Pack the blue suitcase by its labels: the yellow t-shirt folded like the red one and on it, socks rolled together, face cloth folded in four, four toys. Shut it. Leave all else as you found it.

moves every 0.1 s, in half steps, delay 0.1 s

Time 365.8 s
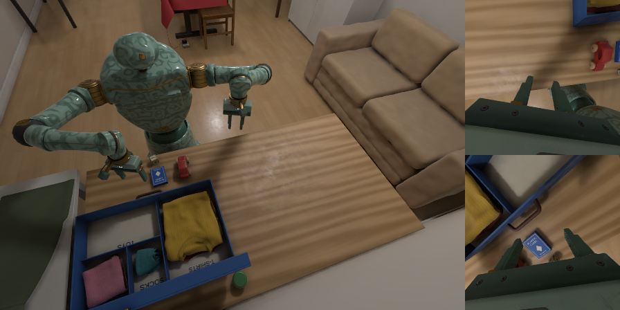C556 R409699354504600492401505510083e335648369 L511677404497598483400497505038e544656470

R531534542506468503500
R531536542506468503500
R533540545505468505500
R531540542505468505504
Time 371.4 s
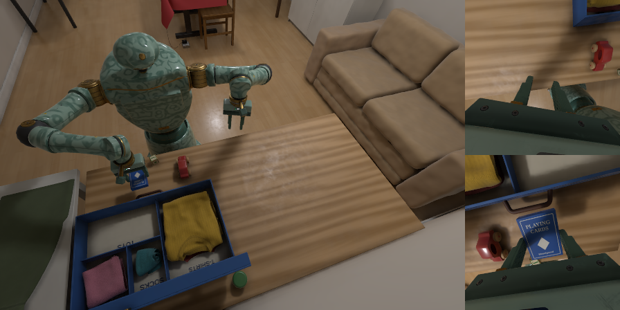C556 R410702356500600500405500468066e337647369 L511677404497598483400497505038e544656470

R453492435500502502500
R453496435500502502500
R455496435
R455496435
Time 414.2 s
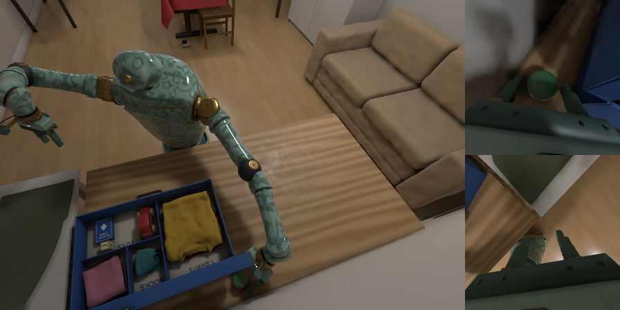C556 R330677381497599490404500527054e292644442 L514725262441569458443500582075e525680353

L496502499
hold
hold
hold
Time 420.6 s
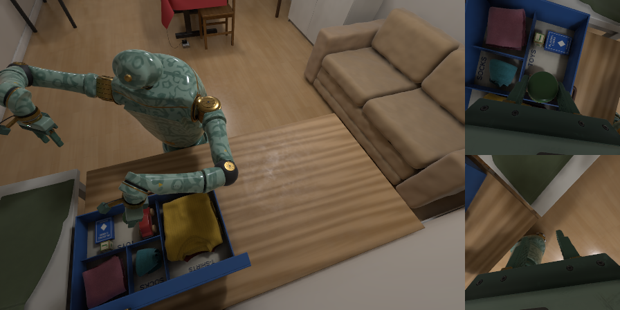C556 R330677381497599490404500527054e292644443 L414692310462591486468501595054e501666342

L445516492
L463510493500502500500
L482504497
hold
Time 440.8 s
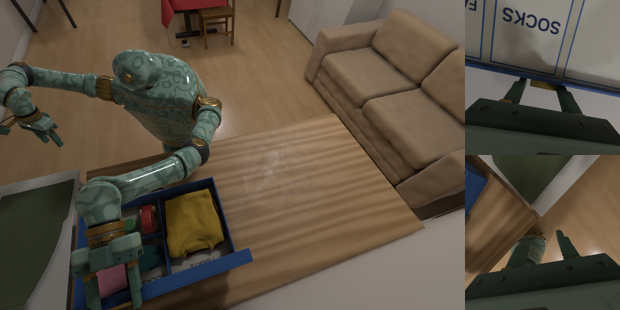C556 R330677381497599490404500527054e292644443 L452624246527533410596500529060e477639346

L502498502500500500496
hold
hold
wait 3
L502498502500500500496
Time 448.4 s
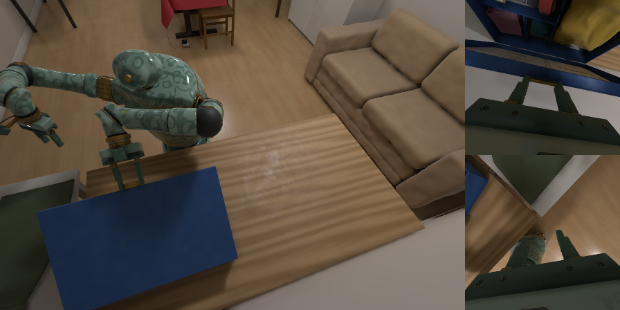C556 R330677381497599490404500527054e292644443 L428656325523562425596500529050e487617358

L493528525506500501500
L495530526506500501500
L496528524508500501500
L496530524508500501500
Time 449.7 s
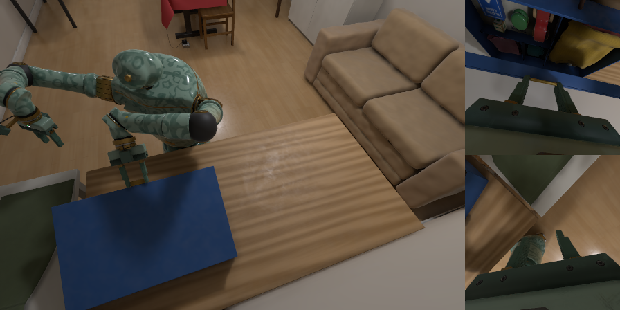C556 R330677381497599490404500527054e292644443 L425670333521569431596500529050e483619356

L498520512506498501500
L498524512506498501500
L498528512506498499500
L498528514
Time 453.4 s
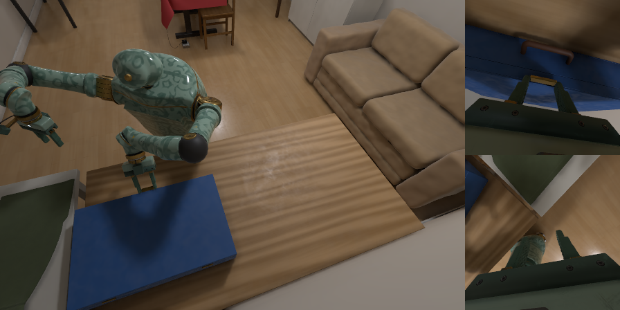C556 R330677381497599490404500527054e292644443 L423702341518579441596500529050e476636347

hold
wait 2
L502500498500498498516
hold
hold
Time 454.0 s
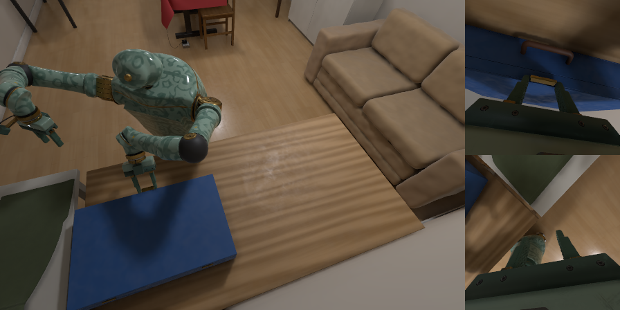C556 R330677381497599490404500527054e292644443 L423702341519579441595500530065e476635347

hold
L502498498502500500503
L499490506
L498476514502500500504
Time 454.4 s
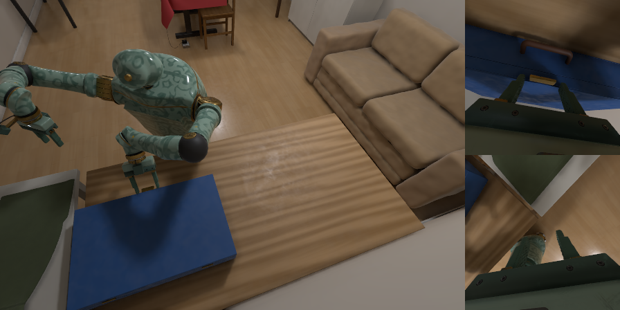C556 R330677381497599490404500527054e292644443 L423701341519579442595499530069e476635347

L493460525502500500500
L494450531504500501500
L497446530506504501500
L499446528508508503500
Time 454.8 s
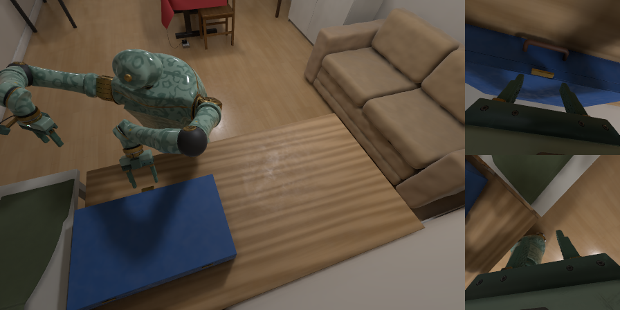C556 R330677381497599490404500527054e292644443 L422694345518580443595499530073e476629351

L507446528508510501500
L513446527508512501503
L520448526508514501500
L526452525506514501500e545488508
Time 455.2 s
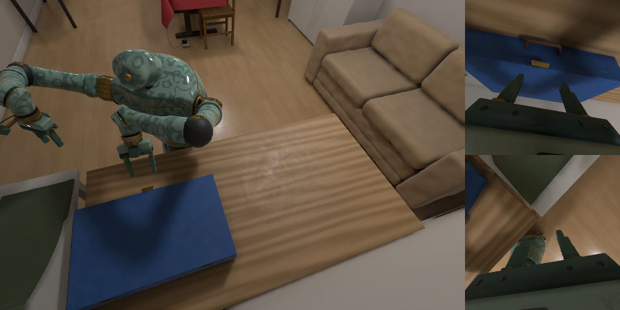C556 R330677381497599490404500527054e292644443 L423683351513583446597500523074e481622354

L530454524506514501500
L533456522506512501500
L527466517506510499500
L521476510504506499500
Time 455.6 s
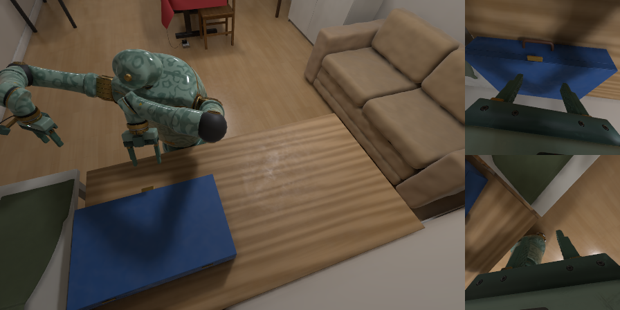C556 R330677381497599490404500527054e292644443 L429673356506586449599500512076e492620357

L511488504
hold
L500500500500500500500
hold
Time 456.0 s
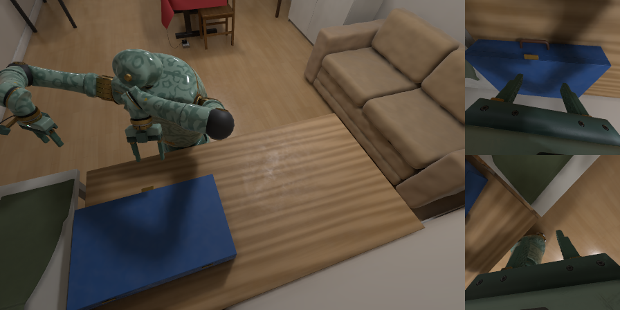C556 R330677381497599490404500527054e292644443 L431670358505587451600500509076e496619358

hold
L502498502
hold
hold
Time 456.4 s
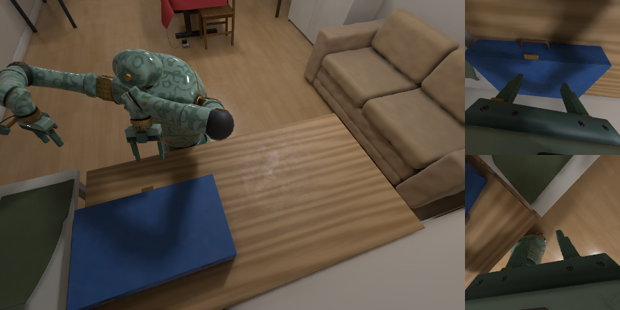C556 R330677381497599490404500527054e292644443 L431670358505587451600500509076e496619358

hold
hold
hold
hold
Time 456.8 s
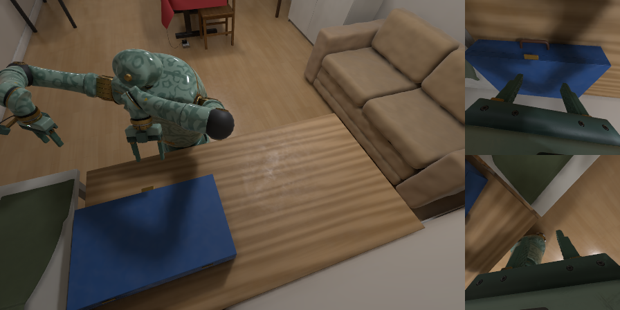C556 R330677381497599490404500527054e292644443 L431670358505587451600500509076e496619358

done
